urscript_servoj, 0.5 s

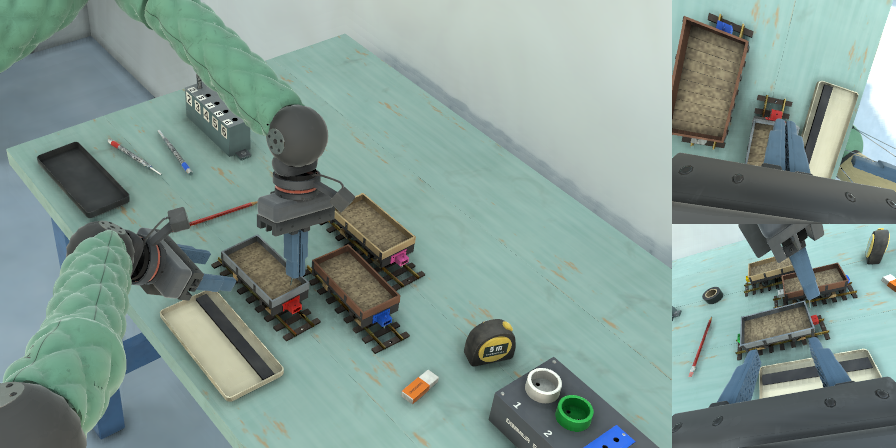R joints 112 11 -110 121 -142 53 96, 637 259 123, 60 55 -58, 67 -74 0, 60. L joints 119 57 -120 107 115 -66 -3, 755 292 112, 5 -31 -95, -71 -68 19, 1. Torso joints 523. Camera 863 -788 1144, -4 75 -66, 99 9 5
servoj([1.9617, 0.1960, -1.9272, 2.1134, -2.4716, 0.9316, 1.6750]) # right
rq_move(117) # right
servoj([2.0759, 0.9911, -2.1003, 1.8722, 1.9990, -1.1451, -0.0575]) # left
rq_move(252) # left
set_torso([0.523])

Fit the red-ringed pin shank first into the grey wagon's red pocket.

servoj([1.9754, 0.2159, -1.9196, 2.1546, -2.4633, 0.9494, 1.6809]) # right
servoj([2.1059, 0.9582, -2.1543, 1.9416, 1.7859, -1.0805, 0.0696]) # left
rq_move(255) # left
